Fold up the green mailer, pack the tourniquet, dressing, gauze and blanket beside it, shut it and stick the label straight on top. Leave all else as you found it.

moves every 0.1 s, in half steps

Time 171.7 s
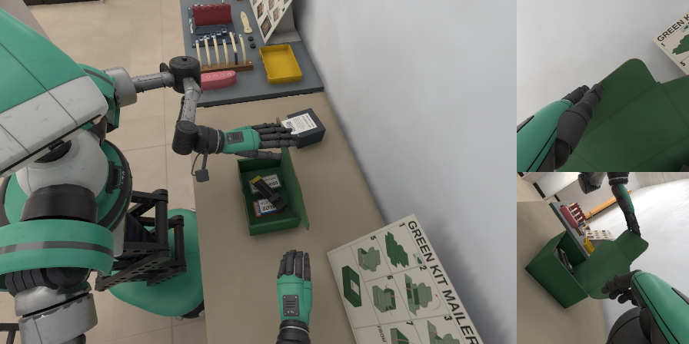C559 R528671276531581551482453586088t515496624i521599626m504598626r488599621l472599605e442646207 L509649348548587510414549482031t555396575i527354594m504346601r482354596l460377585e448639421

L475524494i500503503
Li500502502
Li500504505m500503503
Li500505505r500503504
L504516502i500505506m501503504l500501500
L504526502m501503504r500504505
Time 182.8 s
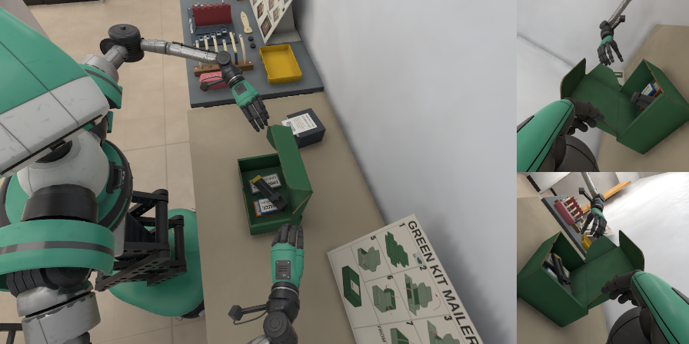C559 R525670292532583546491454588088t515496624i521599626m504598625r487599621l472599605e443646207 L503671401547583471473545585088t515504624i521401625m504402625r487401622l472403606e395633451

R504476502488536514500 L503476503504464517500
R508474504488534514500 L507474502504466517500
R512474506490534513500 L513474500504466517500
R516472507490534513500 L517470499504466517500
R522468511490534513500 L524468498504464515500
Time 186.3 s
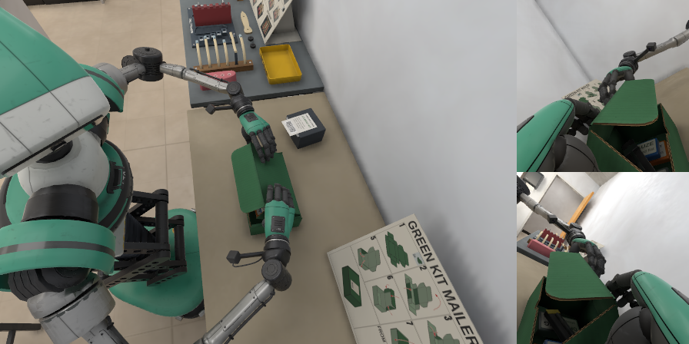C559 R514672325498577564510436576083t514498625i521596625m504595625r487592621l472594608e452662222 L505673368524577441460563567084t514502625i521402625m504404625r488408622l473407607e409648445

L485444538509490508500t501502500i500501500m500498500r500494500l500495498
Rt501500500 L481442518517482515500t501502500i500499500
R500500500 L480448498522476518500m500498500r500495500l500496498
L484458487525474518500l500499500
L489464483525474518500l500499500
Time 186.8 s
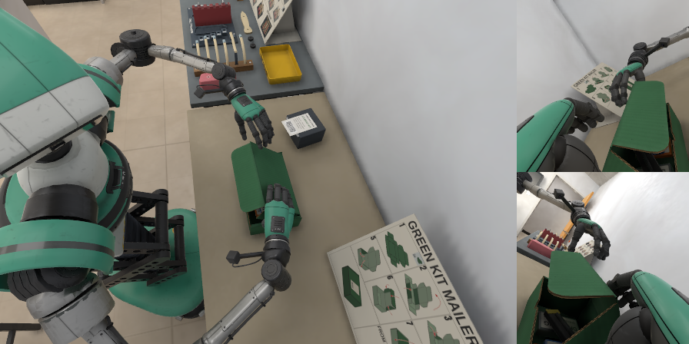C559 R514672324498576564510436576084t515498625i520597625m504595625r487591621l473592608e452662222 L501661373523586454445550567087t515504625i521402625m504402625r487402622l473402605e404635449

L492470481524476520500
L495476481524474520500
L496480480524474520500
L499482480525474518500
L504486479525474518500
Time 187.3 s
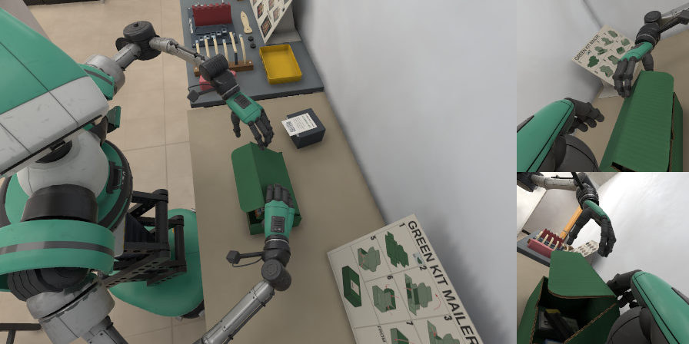C559 R514672324498577564510436576084t515498625i520597625m504595625r487591621l473592608e452662222 L499655369515596478425525561087t515504625i521402625m504402625r487401622l473401605e412629448

L504490479525472518500
L505494481524474520500
L504496486516482513500
L502498493508492507500
hold
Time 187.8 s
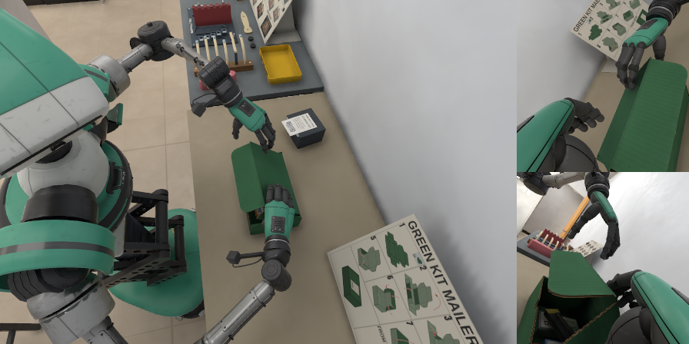C559 R514672324498577564510436576084t515498625i521598625m504595625r487591621l473592608e452662222 L500654366503600498412503547087t515504625i521402625m504402625r487401622l473401605e425625442

hold
hold
Rt500501500
L499500498
hold
L499500498
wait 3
L496498485499488496500t500496500i500504500m500505500r500504500l500503502e501492502
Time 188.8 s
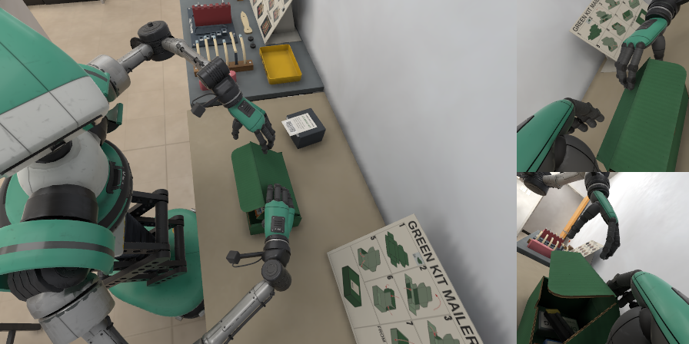C559 R514672324498576564510436576084t515497624i521598625m504595625r487591621l473592608e452662222 L500654366503600498412503547087t515504625i521402625m504402625r487401622l473401605e425625442

L492498471497474490500t500491500i500510500m500510500r500509500l500508503
L490498462497466487500t500489500i500512500m500512500r500511500l500509503
L491498461497466487500t500491500i500504500m500505500r500509500l500508502
L493502462497466490500t500497500i500504500m500504500
L493504462495464491500t500502500i500501500m500501500
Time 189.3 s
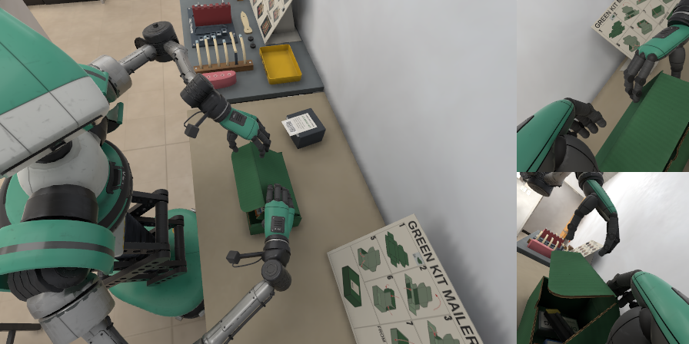C559 R514672324498577564510436576084t514497624i520598625m504595625r487591621l473592608e452662222 L498653357513599498403513522064t515492625i521413626m504413625r488414622l473413609e431624439

L494508461497464493500t500494500i500505500m500503500
L496514460497466497500t500500499i500502500m500501500
L503530469499474506500t500497500i500502500m500502500
L509544482500484516500t500501500i500499500m501500500
L515546493500494526500e521506478
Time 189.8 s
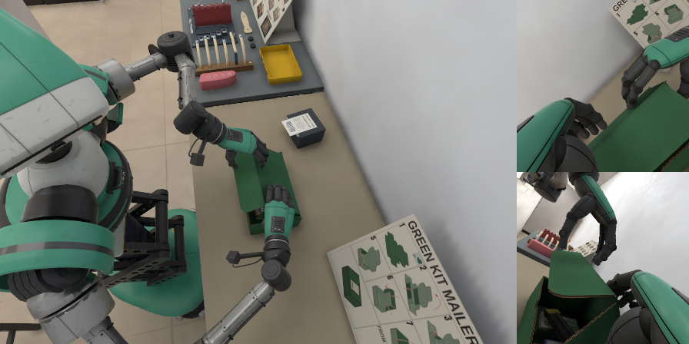C559 R514672324498577564510436576084t514497624i521598625m504595625r487591621l473592608e452662222 L498658349513599500401513497059t515490624i521416626m504416625r488415622l473413609e442626429

R500498503499500498500 L516538497501500530500
R508494501486502496500 L510522500502502522500
R517486502474504490500 Li500501500m499500500
R525480503466504486500t501498500i500502500m500503500r500508500l499507497
R527482504465504485500 Li500502500
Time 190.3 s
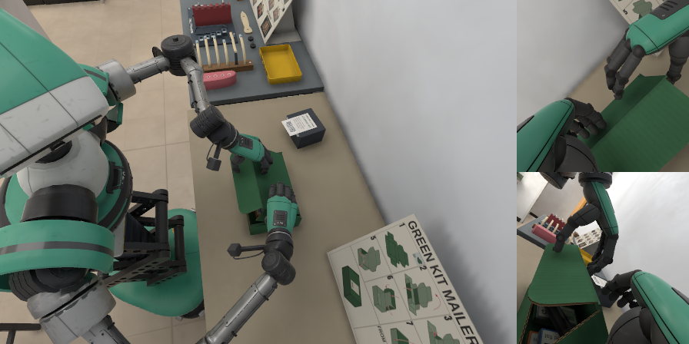C559 R517671324504585552508448585084t515497625i521597625m504596625r487593622l473593608e457657222 L500665349497600501400497496061t515491625i521415625m504415625r488415622l473413609e445626426

R529484505465504485500t500498500
R531484506465502485500 L501502502
R540486509466500484500
R551492513471494483500 Li500502500
R566510524482484487500e549486564
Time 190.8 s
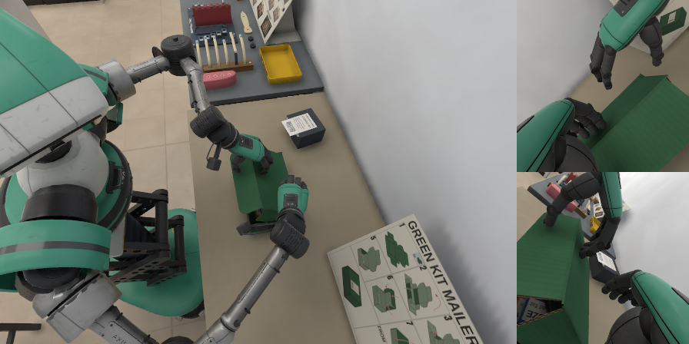C559 R526668325515595527504472596088t515495625i521598625m504598625r487599621l472598606e468650230 L500665349497600501400497497060t515491625i521415625m504415625r488415622l473413609e445626427

R573532533494474492500
R565554545506470498500
R546570550511472501500
R520578551516482500500
R498582545517494502500
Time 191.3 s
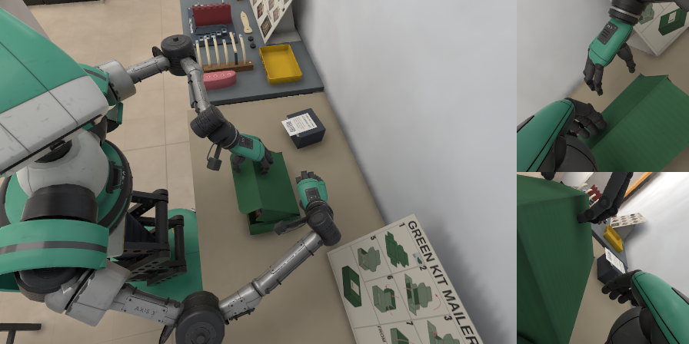C559 R541682336512594531481471594088t515495625i521598625m504598625r487599621l472598606e476654251 L500665349497600501400497497060t515491625i521416625m504415625r488415622l473413609e445626427

R484574531511500501500
R479556519506500501500 L499500498499500498500
R486532508 L500508500498500488500
L503518503500500477500
R497504500502502499500t501500500 L509524505500500477500
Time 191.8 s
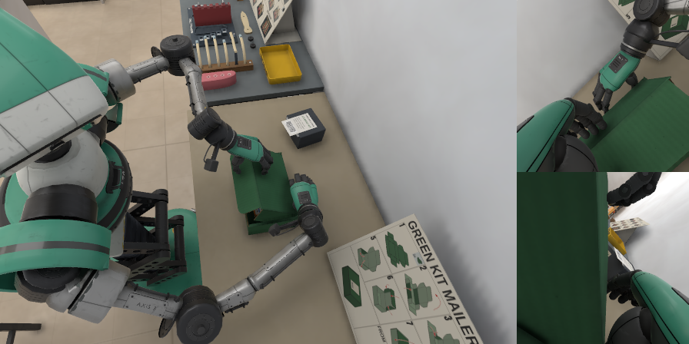C559 R538694341512592536481466592088t514495624i521598625m504598625r487599621l472598606e473660253 L501666349503600500400503497060t515491625i521416625m504415625r488415622l473413609e443628428

Rt502500500 L517530505499500480500t499500500
L522532505
Rt503500500 L521534504
L507530502498500488500t499498500i500499500
Rt503500500 L492526499498500478500
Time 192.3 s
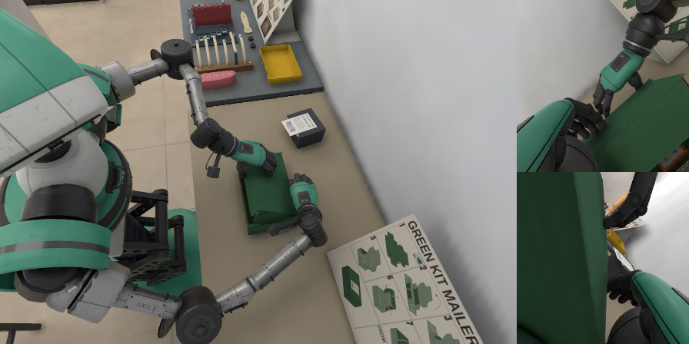C559 R538694341512592537481466592088t514496624i521598625m504598625r487599621l472598606e473660253 L505673350516599499401516496063t515493624i521416625m504415625r488415622l473413609e442632429

L489516499499500480500t500498500i500501500r500502500l500502500
L494508499t500494500i500505500m500502500r500507500l500506500
Rt503500500 Lt500493500i500507500
hold
Rt503499500 Lt500493500m500502500l500501500
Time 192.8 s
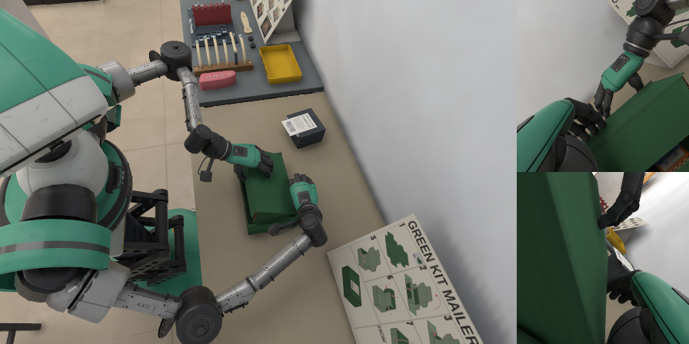C559 R538694341512592536481466592087t515496624i521598625m504598625r487599621l472598606e473660253 L504675350525597499403524496061t515492624i521416625m504416625r488421622l473419609e440634430

Li500505500m500502500
L497504500500500497500t500495500i500504500
Rt502499500 L493512498500500490500t500497500m500501500
L489522499499500483500t500498500i500503500
L486526498499500480500t501499500e489518506
